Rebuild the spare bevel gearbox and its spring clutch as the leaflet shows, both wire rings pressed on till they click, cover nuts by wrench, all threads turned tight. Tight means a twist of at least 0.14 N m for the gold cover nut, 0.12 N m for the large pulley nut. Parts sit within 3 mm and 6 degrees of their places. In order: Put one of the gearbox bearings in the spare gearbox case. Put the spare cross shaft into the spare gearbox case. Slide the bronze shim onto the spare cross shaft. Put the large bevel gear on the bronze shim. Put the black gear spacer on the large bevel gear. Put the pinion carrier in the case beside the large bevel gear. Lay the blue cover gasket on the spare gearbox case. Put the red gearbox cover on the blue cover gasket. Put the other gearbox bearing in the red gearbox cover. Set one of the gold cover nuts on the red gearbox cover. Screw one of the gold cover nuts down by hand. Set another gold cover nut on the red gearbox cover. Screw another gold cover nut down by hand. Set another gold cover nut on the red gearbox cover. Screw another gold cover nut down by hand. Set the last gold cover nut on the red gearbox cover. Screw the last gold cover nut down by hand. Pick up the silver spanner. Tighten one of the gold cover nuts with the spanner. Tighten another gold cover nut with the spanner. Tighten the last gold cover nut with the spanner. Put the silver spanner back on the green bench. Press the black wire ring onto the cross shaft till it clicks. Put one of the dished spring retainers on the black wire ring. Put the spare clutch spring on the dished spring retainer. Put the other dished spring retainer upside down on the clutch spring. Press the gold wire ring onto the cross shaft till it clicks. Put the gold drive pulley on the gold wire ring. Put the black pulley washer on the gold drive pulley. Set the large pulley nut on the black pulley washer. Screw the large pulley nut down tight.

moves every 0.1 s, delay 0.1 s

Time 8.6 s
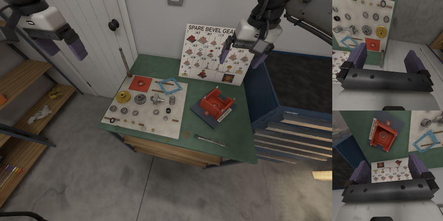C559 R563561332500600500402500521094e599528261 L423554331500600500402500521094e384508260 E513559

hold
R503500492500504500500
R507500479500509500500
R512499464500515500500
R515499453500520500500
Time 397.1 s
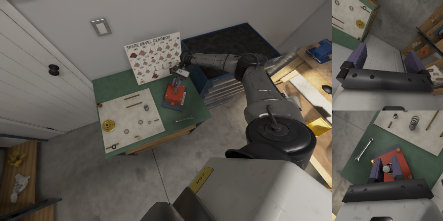C568 R517659354462567436414500551023e593598336 L373553221500600500429500430094e412507149 E455568

hold
hold
hold
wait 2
R500510500
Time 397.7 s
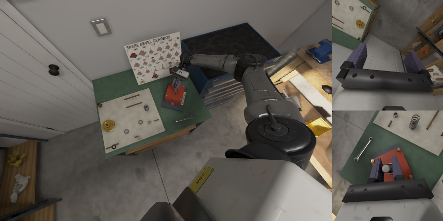C568 R517660354463568437414500551023e593599336 L373553221500600500429500430094e412507149 E455568

R500521500
R500528499
R500527499
R500521500
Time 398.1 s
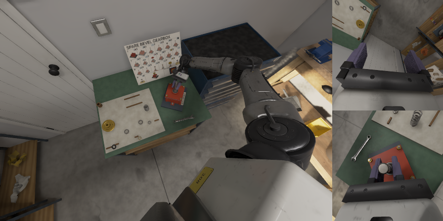C568 R517668354462567436414500551023e590604335 L373553221500600500429500430094e412507149 E455568

R500513500
R500509500
R500508500
R500509500
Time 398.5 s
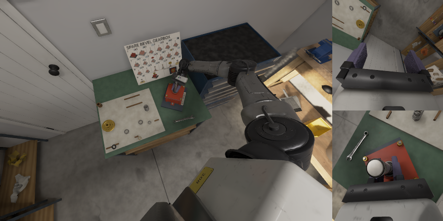C568 R517673355462567436414500551023e588606335 L373553221500600500429500430094e412507149 E455568

R501511498
R501511498
hold
hold
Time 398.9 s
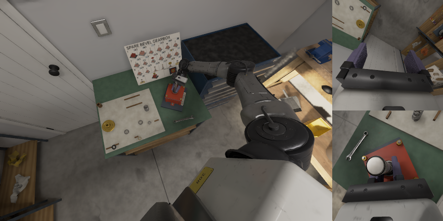C568 R517674355462566436414500550022e587606335 L373554221500600500429500430094e411508149 E455568

R501507498
R501503498
R501499498
R500496498
hold
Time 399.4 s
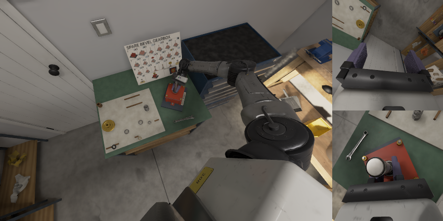C568 R517673354462568437414499551022e589605335 L373553221500600500429500430094e412507149 E455568

R500496500
hold
hold
hold
hold
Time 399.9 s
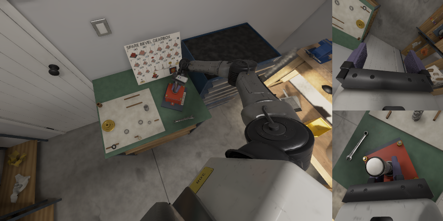C568 R517673354462568437414499551022e589605335 L373553221500600500429500430094e412507149 E455568

hold
R500501500
R500502500
R500502500
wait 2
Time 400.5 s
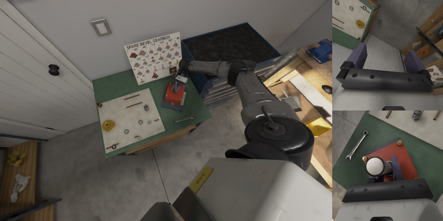C568 R517674355462568437414499551022e588606335 L373553221500600500429500430094e412507149 E455568

hold
R500500500500500500511
hold
hold
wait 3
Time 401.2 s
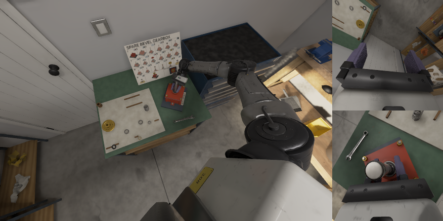C568 R517673355462568437414499551033e588606335 L373553221500600500429500430094e412507149 E455568

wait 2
R500486500
R500471500
R501460501
R500456500
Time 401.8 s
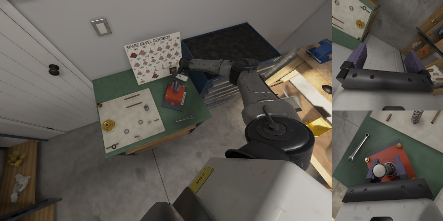C568 R517666355463568437414499551033e592601336 L373553221500600500429500430094e412507149 E455568

R499453499e513476504
R496456497
R484472487499503500500
R469490475499506500503
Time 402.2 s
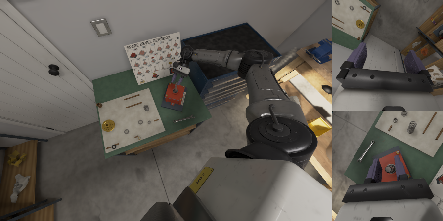C568 R516647354462568437414499551033e597593337 L373553221500600500429500430094e411507149 E455568

R459505467499507500500
R457512466500507500500
R457516465500508501500
R457518465500508501500
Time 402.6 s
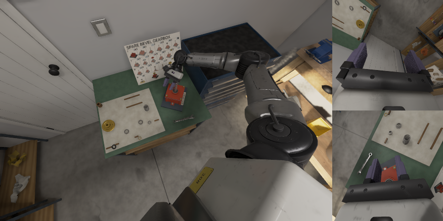C568 R499650340456568441420500559036e591598337 L373553221500600500429500430094e412507149 E455568

R458520466500508500500e477516501
R458521467500508500500e474516500
R460523467500508500500e472519498
R461525467499507501500e471520496
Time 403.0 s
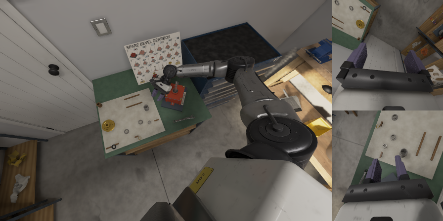C568 R481658326450568446427500568036e580605337 L373553221500600500429500430094e412507149 E455568

R461527467500507501500
R461528469500508500500
R461529469500508500500
R463529470500507500500
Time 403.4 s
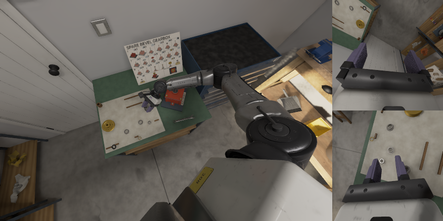C568 R465669313444567451435500576036e566614334 L373553221500600500429500430094e412507149 E455568

R467527473500506500500
R474525479500505500500
R485524488
R494522495
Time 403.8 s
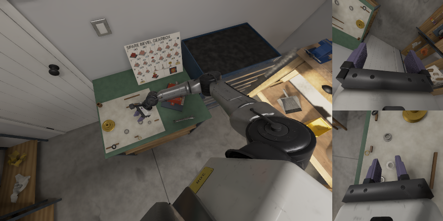C568 R452680303440567456441500580036e555622329 L373553221500600500429500430094e412507149 E455568

R499514499501501500500
hold
hold
hold
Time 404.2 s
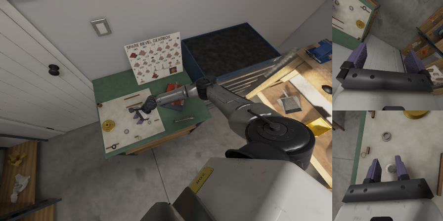C568 R451685302440567457441500581036e554624328 L373553221500600500429500430094e412507149 E455568

hold
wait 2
R500510501
R501519502
R501521500
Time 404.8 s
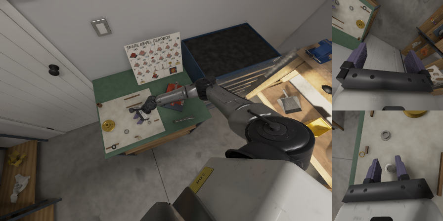C568 R451689302440567457441500581036e554625326 L373553221500600500429500430094e411507149 E455568

R501518501
R500515501
R500513500
R500508500
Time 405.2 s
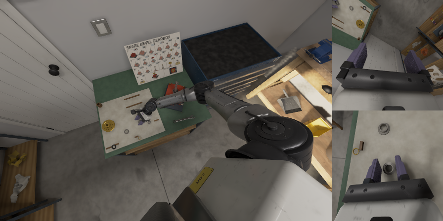C568 R451696302440567457441500581036e553629323 L373553221500600500429500430094e412507149 E455568

hold
hold
R500500500500500500481
hold
hold
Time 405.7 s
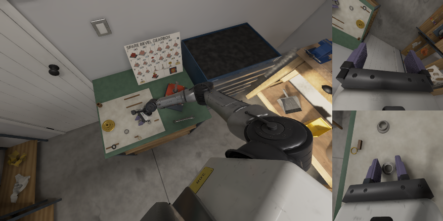C568 R451696303440567457441500581036e552629323 L373553221500600500429500430094e412507149 E455568

hold
hold
hold
hold
R500500500500500500492
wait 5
R501488501
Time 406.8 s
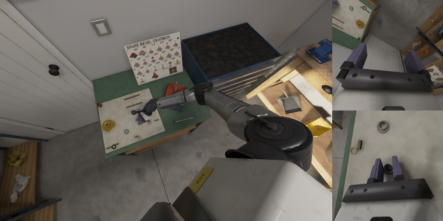C568 R451696303440567457441500581024e552629323 L373553221500600500429500430094e412507149 E455568

R504475503500499500500
R513467512500497500500
R523466519499496500500
R530465524499495500500
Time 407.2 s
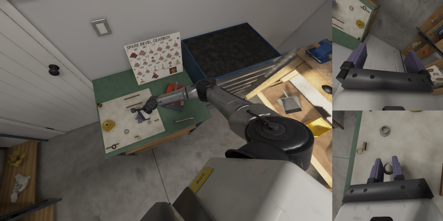C568 R455686306441567455439500580024e559623329 L373553221500600500429500430094e412507149 E455568

R532466526500494500500
R532466527500493500500
R532467526500493500500
R533467527499494500500
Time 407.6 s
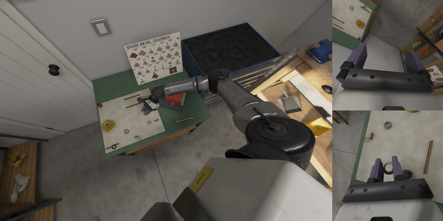C568 R468672316445567451433500574024e572613334 L373553221500600500429500430094e411507149 E455568

R534468527499494500500e528475509
R535470528500493500500
R535471529500493500500
R535474529500493500500
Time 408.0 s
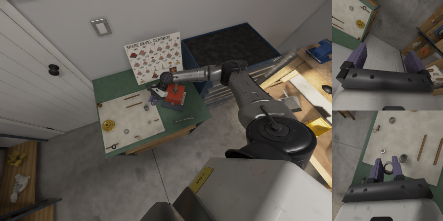C568 R483659328450567446427500568024e584603337 L373553221500600500429500430094e412507149 E455568

R536475530500493500500
R537476531500493500500
R538478531499493500500
R539480531499493500500
